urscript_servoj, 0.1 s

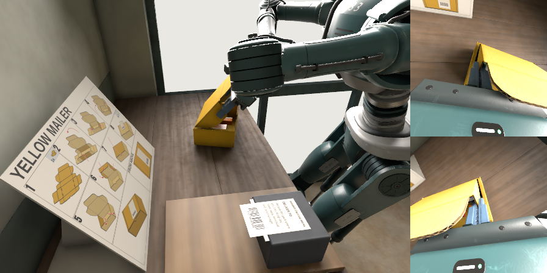R joints 91 36 -111 130 -144 78 108, 440 -102 938, 65 4 -76, -2 -100 -8, 2. L joints 88 30 -107 128 -142 88 115, 433 85 940, 64 4 -76, 14 -99 7, 2. Torso joints 412. Base. Camera 314 782 1296, 20 -82 -53, -97 -22 -3
servoj([1.5912, 0.6350, -1.9447, 2.2626, -2.5164, 1.3650, 1.8922]) # right
rq_move(249) # right
servoj([1.5383, 0.5255, -1.8753, 2.2312, -2.4757, 1.5312, 2.0024]) # left
rq_move(250) # left
set_torso([0.412])
set_base([0.000, 0.000, 0.0000])

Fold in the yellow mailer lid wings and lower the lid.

servoj([1.5306, 0.5924, -2.0583, 2.3060, -2.8084, 1.4520, 2.0595]) # right
rq_move(248) # right
servoj([1.4781, 0.4762, -1.9976, 2.2636, -2.7459, 1.6301, 2.1421]) # left
rq_move(248) # left
set_base([0.000, 0.000, 0.0001])
